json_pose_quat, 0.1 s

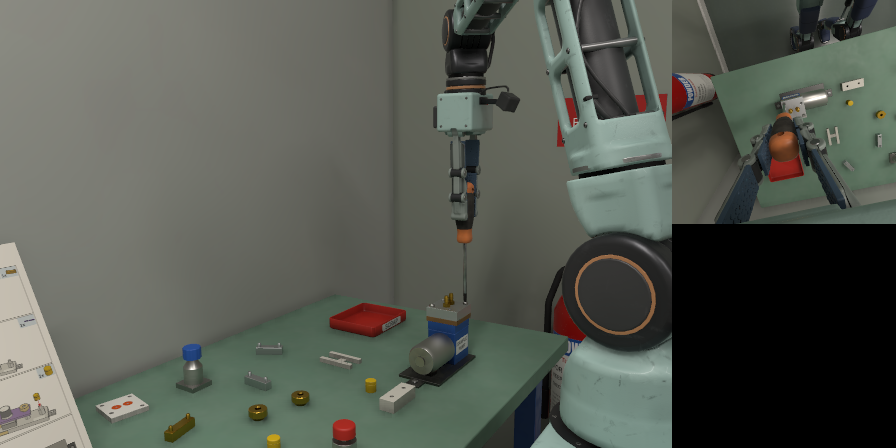R 351 -313 268, 0 -1 -100, -3 100 -1, 30. Base. Camera -69 605 402, 59 -79 -16, -80 -60 -2
{"arm": {"position": [0.351, -0.313, 0.268], "rotation": [0.001, 0.015, -1.000, 0.003], "gripper": 0.030}, "base": [0.000, 0.000, 0.000]}

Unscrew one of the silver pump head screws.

{"arm": {"position": [0.351, -0.313, 0.264], "gripper": 0.021}}
